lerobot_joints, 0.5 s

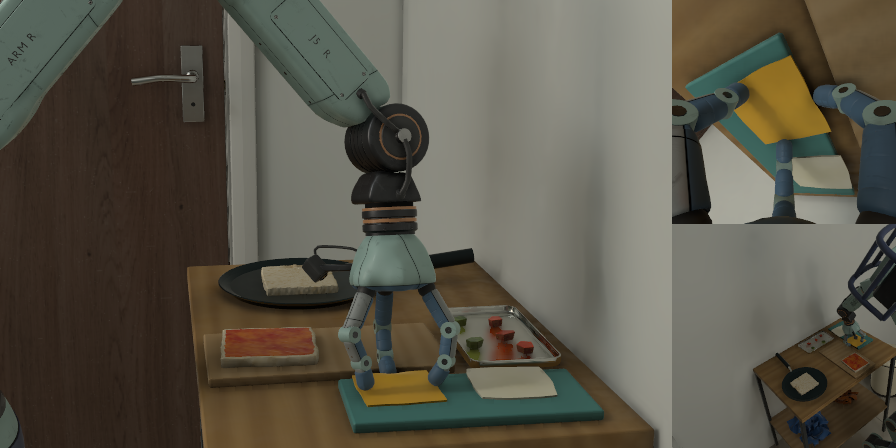R joints 6 22 107 -20 41 -18, 446 -113 27, -1 -25 -97, 89 45 -12, 67, tips 0 -43 147, 33 19 146, -37 22 147. Torso joints 152. Base. Camera 143 -1168 457, 21 95 -24, 98 -22 0
{"j1.pos": 6.2, "j2.pos": 22.0, "j3.pos": 106.5, "j4.pos": -20.1, "j5.pos": 41.0, "j6.pos": -18.2, "grip.pos": 47, "thumb_x.pos": 0.0, "thumb_y.pos": -43.1, "thumb_z.pos": 146.8, "index_x.pos": 33.4, "index_y.pos": 18.8, "index_z.pos": 146.0, "middle_x.pos": -36.9, "middle_y.pos": 21.7, "middle_z.pos": 146.8, "t1.pos": 151.8, "forward.pos": 0.0, "left.pos": 0.0, "turn_left.pos": 0.0}

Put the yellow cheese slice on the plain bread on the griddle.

{"j1.pos": 6.2, "j2.pos": 21.7, "j3.pos": 106.5, "j4.pos": -20.5, "j5.pos": 41.5, "j6.pos": -18.0, "grip.pos": 42, "thumb_x.pos": 0.0, "thumb_y.pos": -39.3, "thumb_z.pos": 145.8, "index_x.pos": 31.7, "index_y.pos": 17.7, "index_z.pos": 145.8, "middle_x.pos": -32.5, "middle_y.pos": 18.3, "middle_z.pos": 145.9, "t1.pos": 151.7, "forward.pos": 0.0, "left.pos": 0.1, "turn_left.pos": 0.0}
